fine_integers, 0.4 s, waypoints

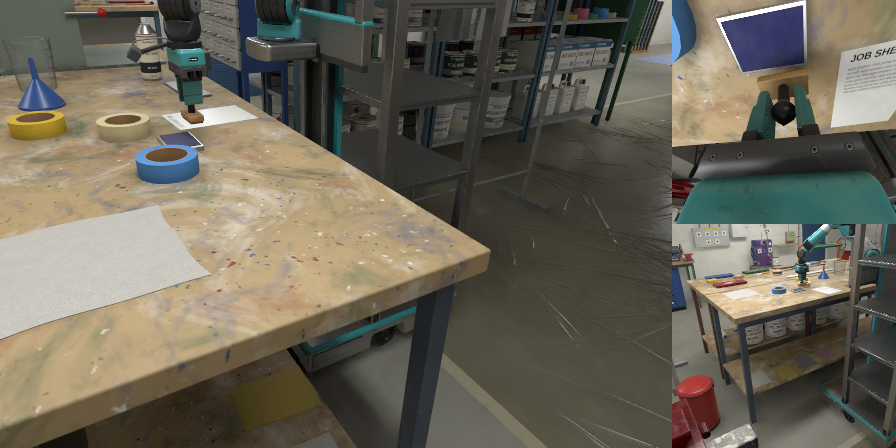R 600 233 980, 0 0 -100, 3 -100 0, 26. Camera 881 1287 1245, -47 -74 -48, -85 52 3
60040,23319,98028,31374,547,-57,2579

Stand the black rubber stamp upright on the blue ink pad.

63211,25228,97776,31376,18,-74,3
